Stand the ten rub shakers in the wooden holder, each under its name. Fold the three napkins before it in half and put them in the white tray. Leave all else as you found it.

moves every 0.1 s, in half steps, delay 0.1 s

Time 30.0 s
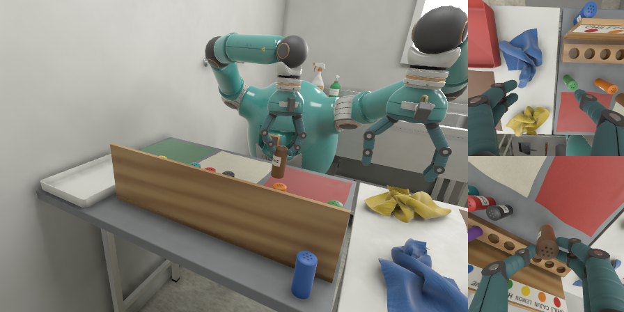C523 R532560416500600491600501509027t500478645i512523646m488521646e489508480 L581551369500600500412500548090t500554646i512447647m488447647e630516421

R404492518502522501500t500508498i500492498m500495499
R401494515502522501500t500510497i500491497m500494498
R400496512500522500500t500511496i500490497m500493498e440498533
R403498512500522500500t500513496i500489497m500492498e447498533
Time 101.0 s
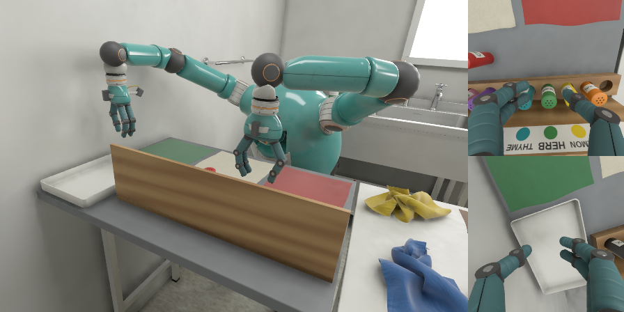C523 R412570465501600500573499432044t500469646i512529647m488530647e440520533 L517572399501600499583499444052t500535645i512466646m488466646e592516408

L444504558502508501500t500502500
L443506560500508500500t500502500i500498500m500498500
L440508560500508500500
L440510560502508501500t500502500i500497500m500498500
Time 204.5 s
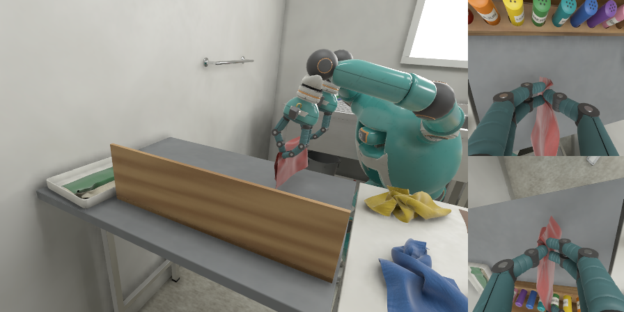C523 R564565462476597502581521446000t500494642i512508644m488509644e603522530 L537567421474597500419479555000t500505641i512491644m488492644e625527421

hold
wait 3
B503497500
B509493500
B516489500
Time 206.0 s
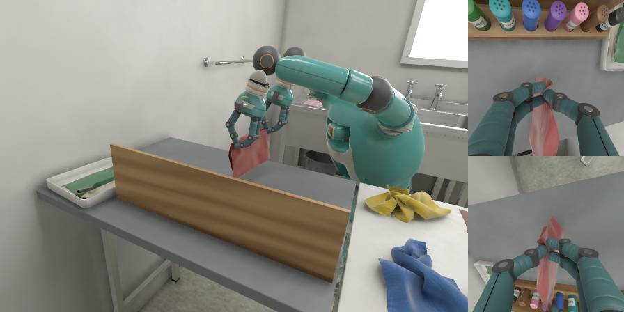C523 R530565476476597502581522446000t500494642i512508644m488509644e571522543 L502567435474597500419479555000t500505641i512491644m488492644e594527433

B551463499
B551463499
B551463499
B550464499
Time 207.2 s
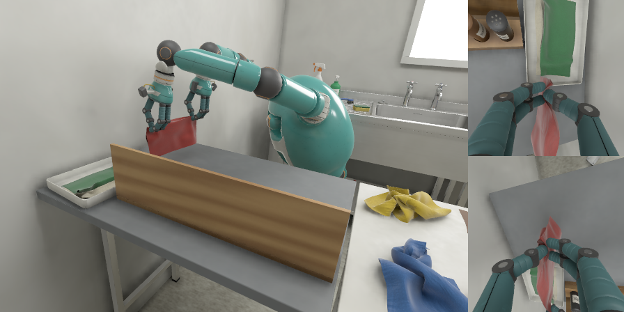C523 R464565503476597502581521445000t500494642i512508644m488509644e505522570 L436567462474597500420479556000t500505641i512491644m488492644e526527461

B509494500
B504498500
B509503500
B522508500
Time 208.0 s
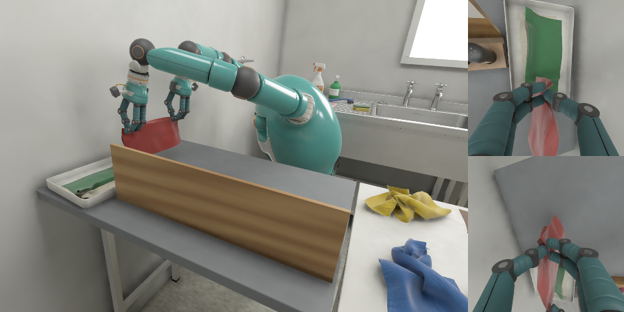C523 R445565494476597502581521445000t500494642i512508644m488509644e487522564 L418567454474597500420479556000t500505641i512491644m488492644e509527454

B556518500
B550516500
B541513500
B529510500
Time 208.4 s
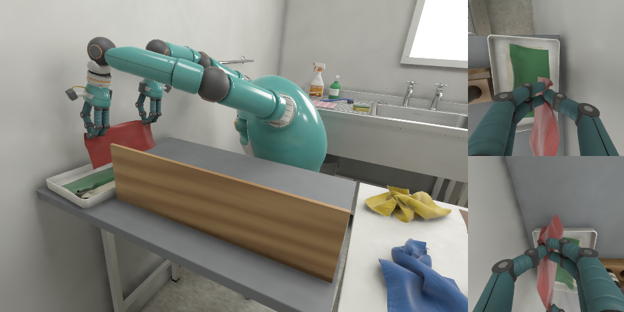C523 R424565481476597502581521445000t500494642i512508644m488509644e466522551 L396568440475597500420479556000t500505641i512491644m488492644e487527441

B515505500
hold
L505494503499500502500
L503496502
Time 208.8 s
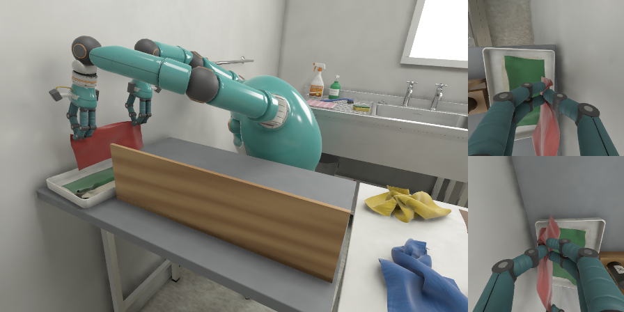C523 R419565478476597502581521445000t500494642i512508644m488509644e458522546 L392568437474597500420479556000t500505641i512491644m488492644e480527437

hold
hold
hold
hold
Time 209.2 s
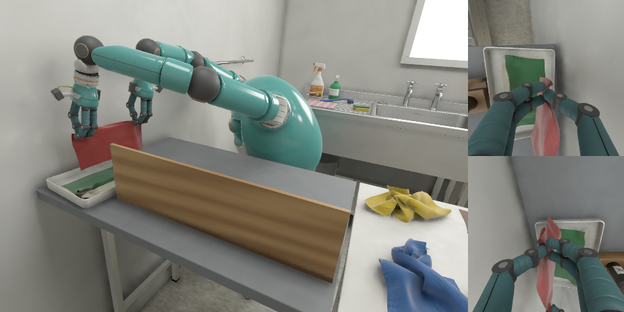C523 R420565478476597502581521445000t500494642i512508644m488509644e459522546 L392567437474597500420478556000t500505641i512491644m488492644e480527437

hold
hold
hold
hold
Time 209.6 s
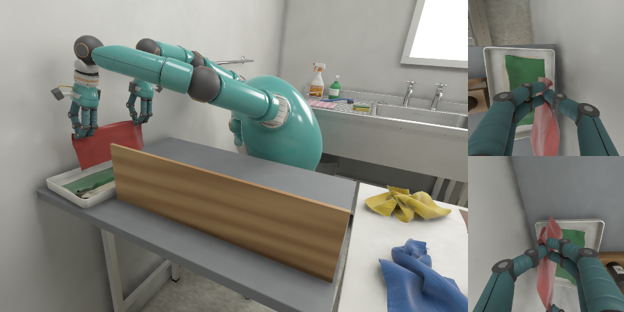C523 R420565478476597502581521445000t500494642i512508644m488509644e458522546 L392567437474597500420478556000t500505641i512491644m488492644e480527437

hold
hold
hold
hold
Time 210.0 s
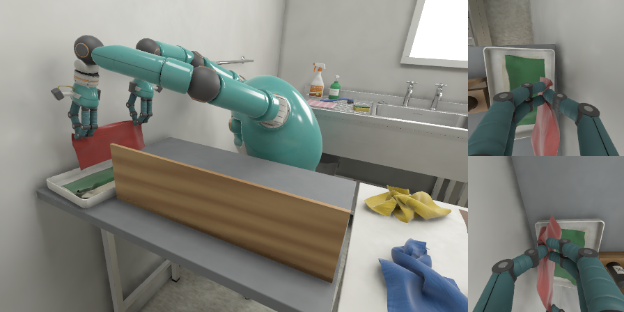C523 R420565478476597502581521445000t500494642i512508644m488509644e458522546 L392567437474597500420478556000t500505641i512491644m488492644e480527437

hold
hold
hold
hold
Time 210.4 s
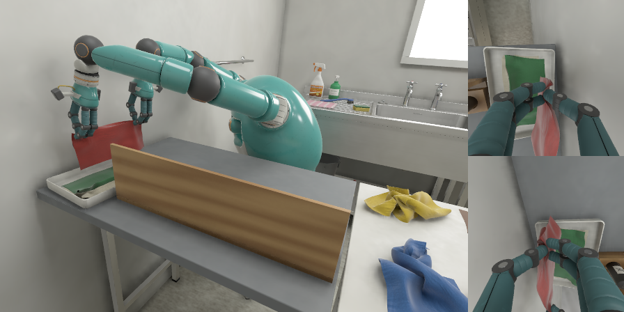C523 R420565478476597502581521445000t500494642i512508644m488509644e458522546 L392567437474597500420478556000t500505641i512491644m488492644e480527437

hold
hold
hold
hold
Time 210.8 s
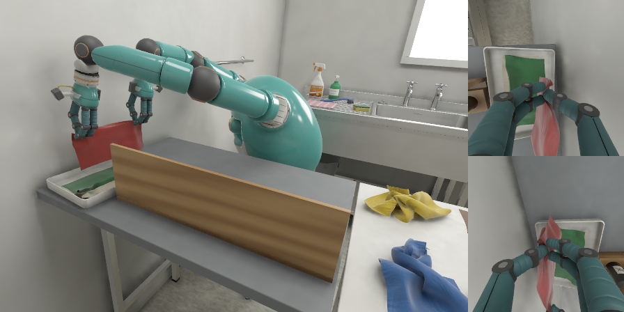C523 R420565478476597502581521445000t500494642i512508644m488509644e458522546 L392567437474597500420478556000t500505641i512491644m488492644e480527437

hold
hold
hold
hold
R495502497499500502500 L495502497499500502500
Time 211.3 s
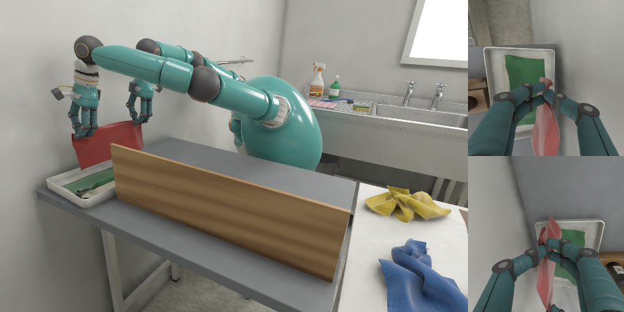C523 R420565478476597502581521445000t500494642i512508644m488509644e458522546 L392567437474597500420478556000t500505641i512491644m488492644e480527437

R487502494498500503500 L489502492499500504500
R481504489497500508500 L479504488500500507500
R473506486495500511500 L474506484499500509500
R472508485495500511500 L470508484497502510500
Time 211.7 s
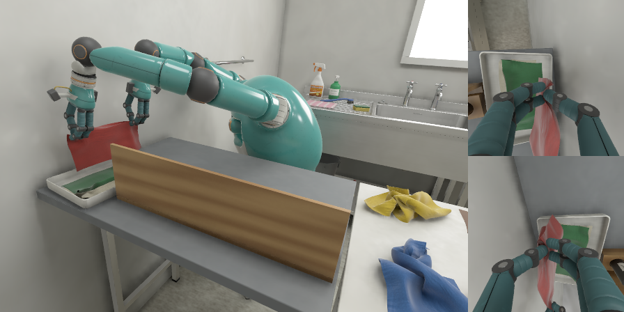C523 R416566476472596500580524445000t500494642i512508644m488509645e459523545 L389568436470595499421476556000t500505641i512491644m488492644e479528437

R470508484493502510500 L470508484497502510500
R476510485494502508500 L476510485497500508500
R481512492498500506500 L481512489498500506500
R488516496 L486516495
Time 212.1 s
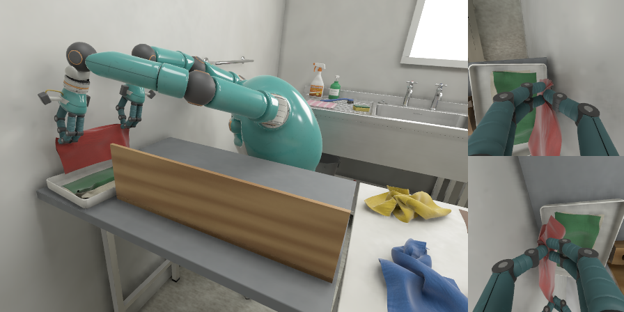C523 R410568473466594497578527443000t500494642i512508644m488509645e460527542 L383570432465593498423472557000t500505641i512491644m488492644e477530439

R492522497 L491520499
R496524499 L496524499
R498524499 L498524499
R504518498498500499500 L503518495501500498500
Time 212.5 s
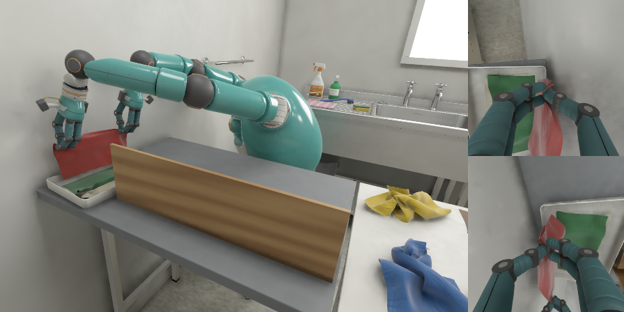C523 R409572473465594497578527443000t500494642i512508644m488509645e460529542 L381575432464593498423471557000t500505641i512491644m488492644e476532439

R510514493 L510514493
R517510490500500497500 L517512490501498496500
R522510486498500496500 L520512485499498494500
R522512486498498496500 L522512486500500493500
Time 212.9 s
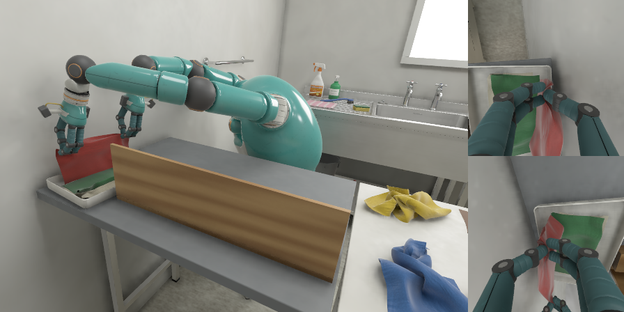C523 R411575471466594496578526443000t500494642i512508644m488509645e459530542 L384578430466594498422473556000t500505641i512491644m488492644e477534437

R522514486498498496500 L522514486502500494500
R523516485499500494500 L520516485502498494500
R523516485 L523518485500498493500
R525520486500498497500 L524520483500500493500
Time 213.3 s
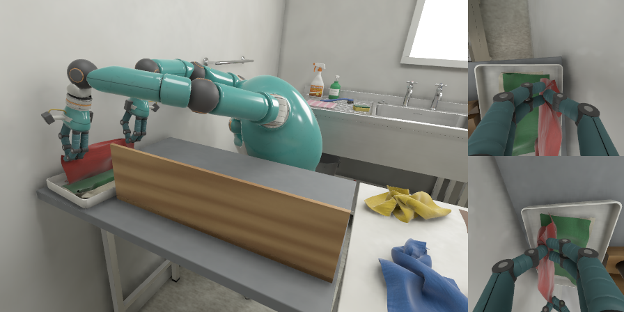C523 R416579468470595495579522443000t500494642i512508644m488509645e460532540 L389581427470595499420476556000t500505641i512491644m488492644e480535434

R526524484498498496500 L524522483502500494500
R524526483499500494500 L523526485502500494500
R524524483499500494500 L524526483499498494500
R523524485498498496500 L523526485499498494500
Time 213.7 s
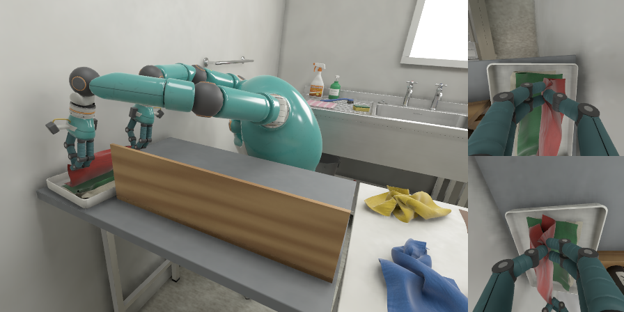C523 R422584464473596494580520444000t500494642i512508644m488509645e462534538 L394586423475597499419480555000t500505641i512491644m488492644e483536431

R521524488498498496500 L520522485501500496500
R520522490 L518522488502500494500
R518522488500500497500 L515522489
R517522490500500497500 L515522489501500496500
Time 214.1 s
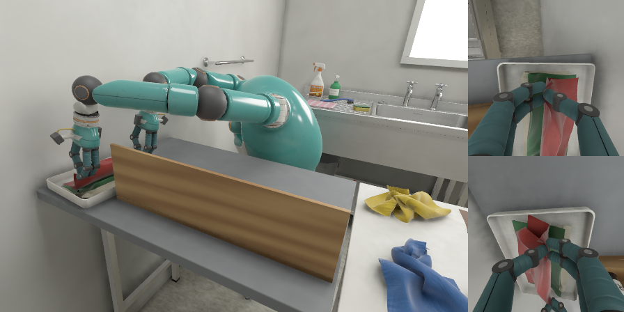C523 R426589462475597493581517444000t500494642i512508644m488509645e463537537 L399591421479598499418483555000t500505641i512491644m488492644e485538428

R514520490500500497500 L515520489501500496500
R513516492 L512516494
R509512494500500497500 L508512496500500497500
L505506496
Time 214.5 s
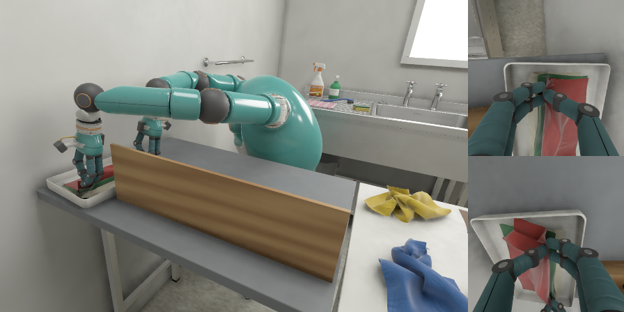C523 R429593460477597493581515444000t500494642i512508644m488509645e465540535 L402595419481598500418484555000t500505641i512491644m488492644e487539426

R501502498
hold
hold
hold
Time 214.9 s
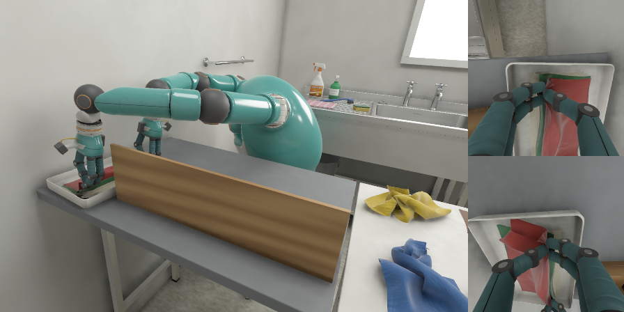C523 R430593459478597493582515444000t500494642i512508644m488509645e466541535 L402596418482598499418485555000t500505641i512491644m488492644e487540426

R501500498499500502500 L498500499
R504498498497502500500 L500500497500502500500
R506496495497504500500e502488501 Le499500502
R510498490496504502500 L501500496500504497500
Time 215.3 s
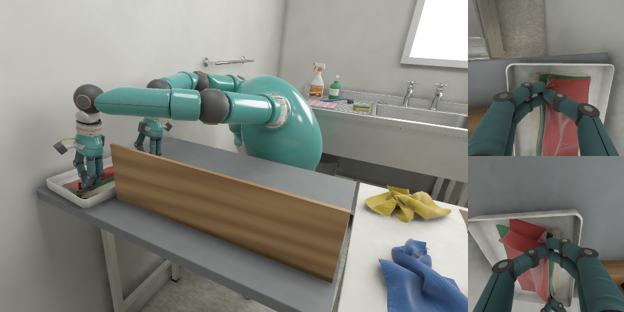C523 R430593459477597492581514443000t500494642i512508644m488509645e465540535 L402596418482598500418485555000t500505641i512491644m488492644e487540426

R511498488494504501500 L501500496500506497500
R511498488494506501500 L501500496498506499500
R511496488494506501500 L501498496498504499500
R513496489494506501500 L501498496500504500500
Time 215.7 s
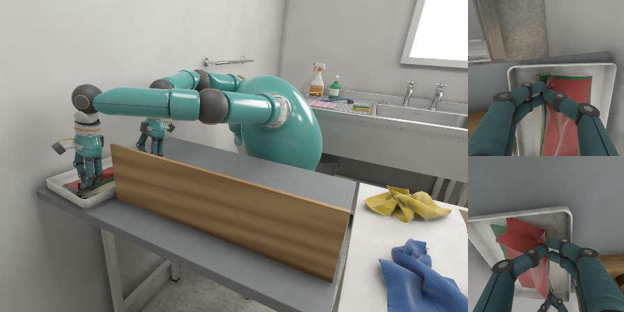C523 R432593456476596489578513439000t500494642i512508644m488509645e466539535 L402596417483599500420487558000t500505641i512491644m488492644e487540427

R509498491 L500500497500504500500
R503498495 L501500498
R504500498500502500500 L501500498
hold
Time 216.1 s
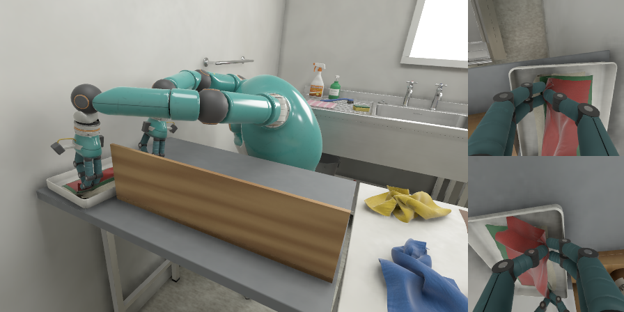C523 R434592455475596488577512437000t500494642i512508644m488509645e467538534 L403595417484599500421487560000t500505641i512491644m488492644e486540427

hold
hold
R495494504500498500500 L496492502499500502500
R491484506 L491484506498500503500
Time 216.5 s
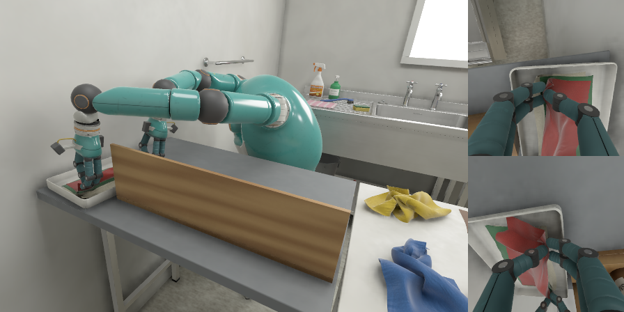C523 R434592455475596488577512437000t500494642i512508644m488509645e467538534 L403595416484599500421487560000t500505641i512491644m488492644e486540427

R485474511500498503500 L486472512498498506500
R480468515502496504500 L482464514497498508500
R476464517504496505500 L480462515497498508500
R476466517505496503500 L478464517497498508500
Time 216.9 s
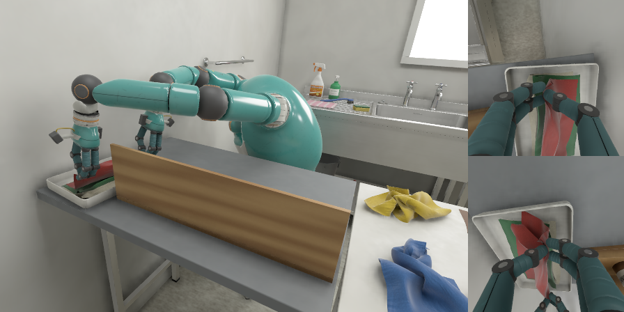C523 R430586457473596488578514439000t500494642i512508644m488509645e465535536 L399589419479598498421484560000t500505641i512491644m488492644e486537427

R473472517505496503500 L477468515497496508500
R470476518504498505500 L477470515497498508500
R469478520502498504500 L474472516499498509500
R469478520503496502500 L473474517499498509500
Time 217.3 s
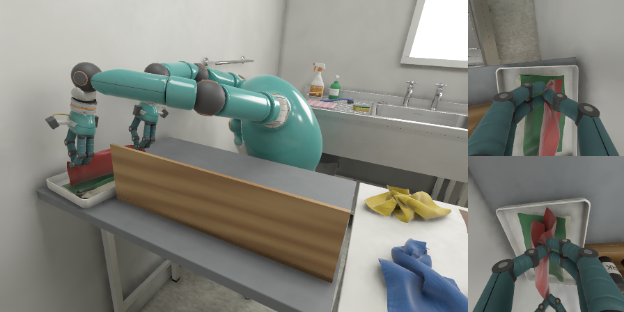C523 R424580461471595491579519441000t500494642i512508644m488509645e464533537 L394582422473596495421481559000t500505641i512491644m488492644e484535430

R469480520505496503500 L474476516497498508500
R472482519504498505500 L475478514497498508500
R472484519502496504500 L477480515497498508500
R472484519502494504500 L477478515497500508500
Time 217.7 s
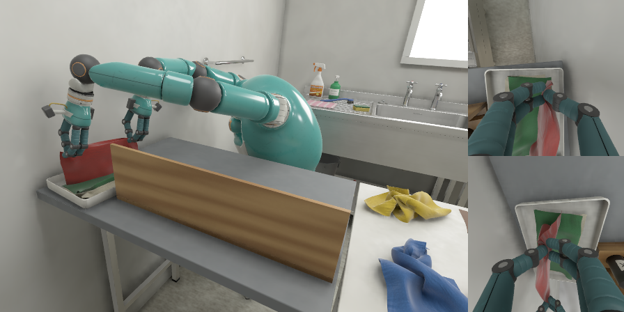C523 R418576466468595492580522444000t500494642i512508644m488509645e462531539 L388577426468594493422477558000t500505641i512491645m488492644e481533433

R473486517502496504500 L478478514497498508500
R476486517502496504500 L482480512497498508500
R482488512502496504500 L486486510497498505500
R487492508 L490490507498500503500
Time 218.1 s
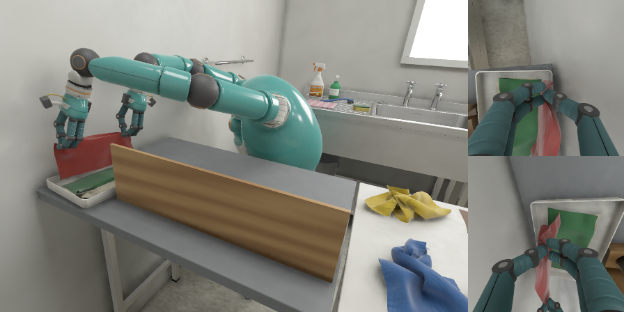C523 R412573469466594492581525447000t500494642i512508644m488509645e459529543 L384572429463592491422474557000t500505641i512491645m488492644e479532435

R492496504500498500500 L495496504
hold
hold
hold
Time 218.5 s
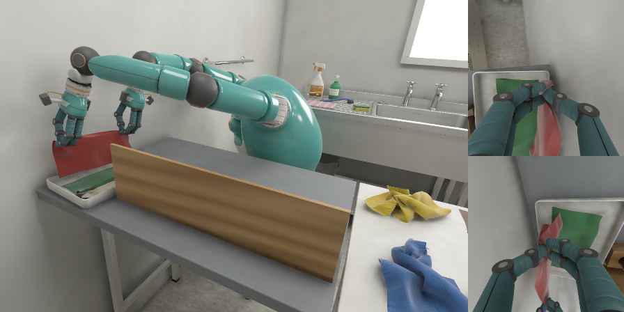C523 R411572470466594492582525448000t500494642i512508644m488509645e458529543 L383571430462592490423474558000t500505641i512491645m488492644e479531436

hold
hold
hold
hold
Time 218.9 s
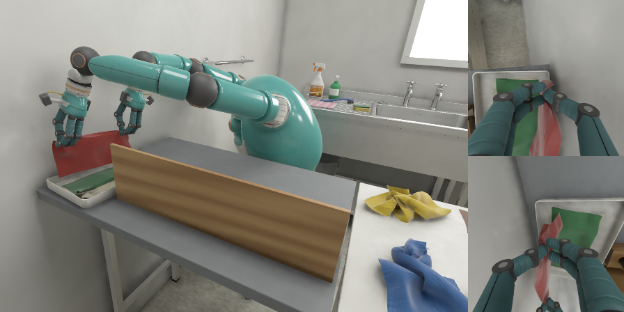C523 R411572470466594492582525448000t500494642i512508644m488509645e458529543 L383571430462592490423474558000t500505641i512491645m488492644e479531436

hold
hold
hold
R511496495 L509496494501498498500
R521490488497502498500 L520490485501498496500
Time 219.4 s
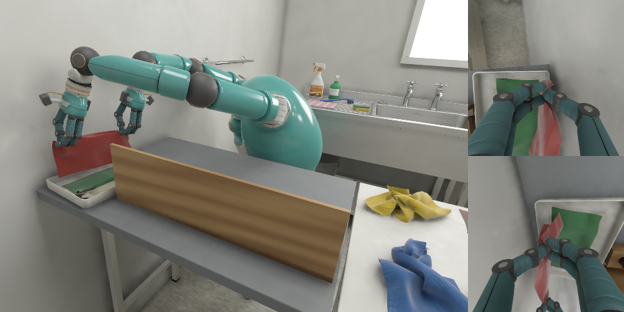C523 R411572470466594492582525448000t500494642i512508644m488509645e458529543 L383571430462592490423474558000t500505641i512491645m488492644e479531436

R531486480494502498500e514484498 L532488479499498494500
R538488478492502497500 L539490476500498493500e522486483
R539492476492502494500 L543494471500498490500e520486485
R540494475491500491500 L543494471498498489500e519488487
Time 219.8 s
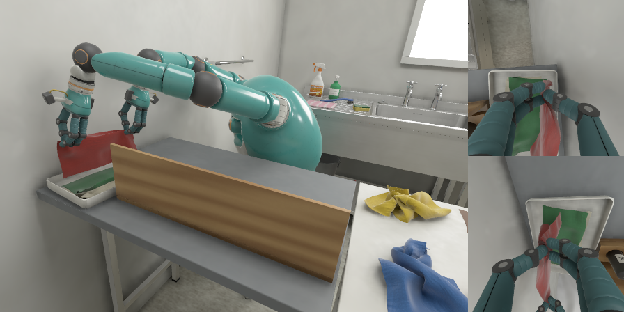C523 R417570466467594489582522447000t500494642i512508644m488509645e460526543 L389569425466593490421477556000t500505641i512491645m488492644e483529433

R543498471491500491500 L544500470496498488500
R544498470491500491500 L545498468496498485500
R543498471490498490500 L544498470496498485500
R537498475491498491500 L539500473496498488500
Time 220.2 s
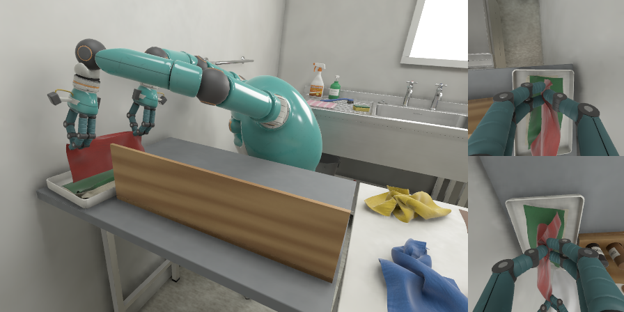C523 R426569460473595483582514445000t500494642i512508644m488509645e463526541 L399568419475596487418486556000t500505641i512491645m488492644e487527430

R527500483493500493500 L528500481497498490500
R519500487 L518500486497498493500
R509500494497500498500 L507500493
hold
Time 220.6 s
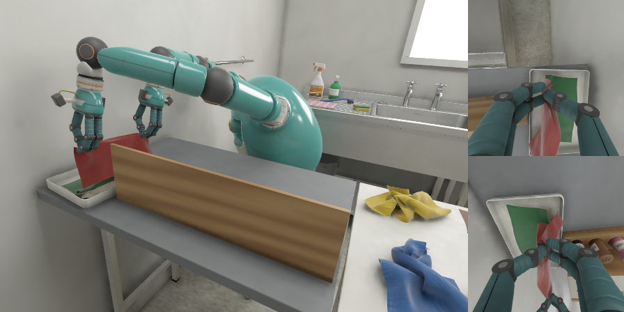C523 R433569456478595478583507445000t500494642i512508644m488509645e464526540 L406568414482597485416493555000t500505641i512491645m488492644e489527429

L500500500
hold
hold
hold
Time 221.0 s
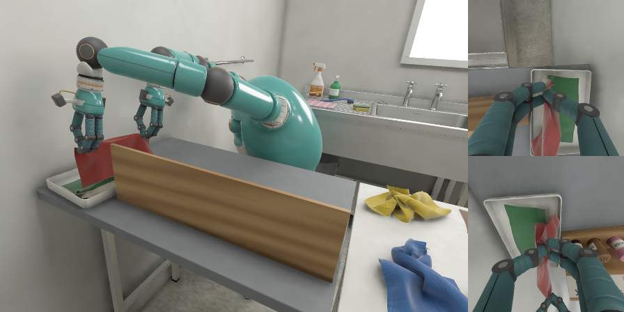C523 R433569455478595477583506445000t500494642i512508644m488509645e464526540 L406568414483597485416494555000t500505641i512491645m488492644e489527429

hold
L500500500
hold
hold
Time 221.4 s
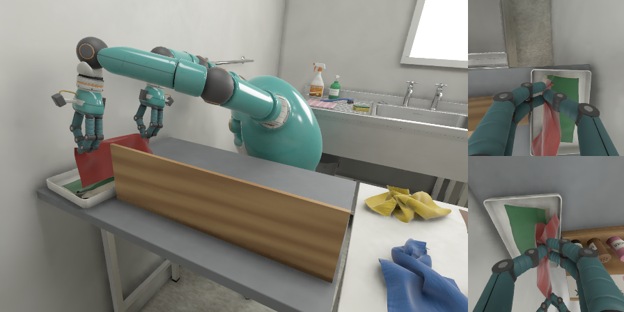C523 R433569455478595477583506445000t500494642i512508644m488509645e464526540 L406568414483597485416494555000t500505641i512491645m488492644e489527429

hold
hold
R496496509503506500500 L496498509503500500500
R489492522506514499500 L489494522504502501500
R480486535507522497500 L482492536506502502500
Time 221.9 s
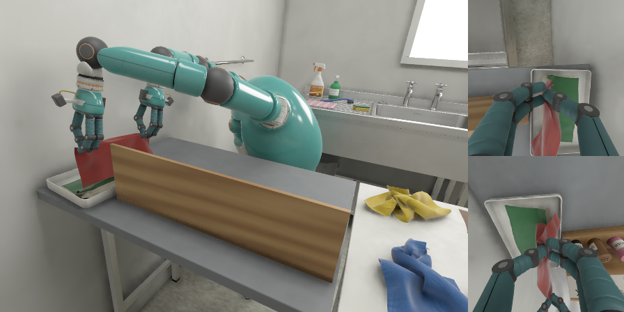C523 R433569456478595478583506444000t500494642i512508644m488509645e464526540 L406568415483597485416493554000t500505641i512491645m488492644e489527429

R475482546508530496500 L476490547508502503500
R473480552508534496500 L473488552509502504500
R475482549508532496500 L474488550509502504500
R479484539508526496500 L479490539507502505500
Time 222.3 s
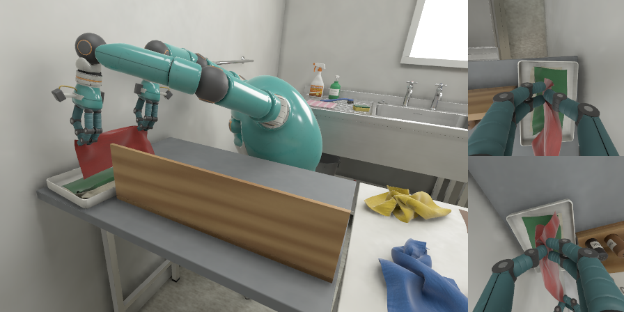C523 R428565466477597488570508429000t500494642i512508644m488509645e462523543 L401566424481598491417489555000t500505641i512491645m488492644e485526432

R489488526505520496500 L490494525505502503500
R510494503501520498500 L510498503
R521498491498522499500m500484493e519496491 L521500491
R491502506497518500500e498492506 L489500505
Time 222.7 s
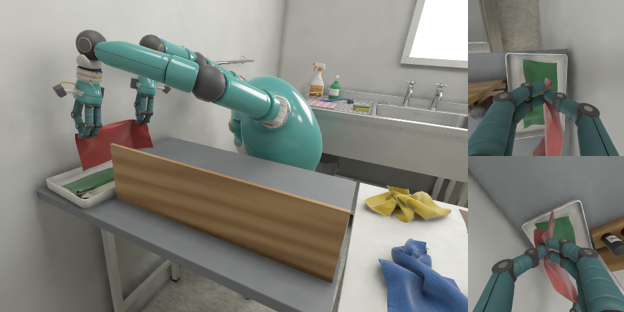C523 R426563471479598495556508418000t500494642i512508644m488509645e462523543 L399565430478598495418485556000t500505641i512491645m488492644e485526433

R455500525497512500500t500517491 L455500525
R486502510 L486502510
R533498482500498500500 L534498480
R517498490503486502500i500485493m500483492 L516498487
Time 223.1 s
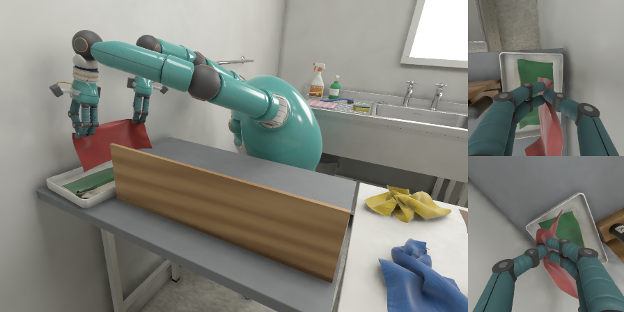C523 R422563473479598495548506412000t500494642i512508644m488510645e461522544 L396565432479598495419485556000t500505641i512491645m488492644e482526436

R468500517506478502500 L470498515
R475502514506472499500t500517490 L478502514
R521502491507468500500i500484493 L523502489
R532498483508466503500 L531498480
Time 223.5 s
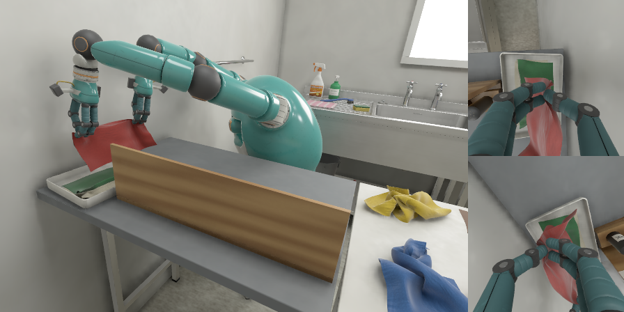C523 R422563473479598495560509421000t500494642i512508644m488509645e461522544 L395565432479598495419485556000t500505641i512491644m488492644e481526436

R505498496508466503500 L503498495
R483500510507468500500t500518490 L484502508
R487502508507472500500
R500500500504482501500m500483492
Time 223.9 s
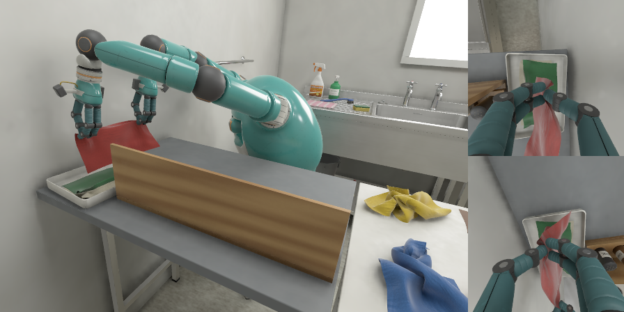C523 R425563472478597496578515439000t500494642i512507645m488509645e462522543 L398565431478598495419484556000t500505641i512491644m488492644e483526434

R505500496
hold
Ri500484492
hold
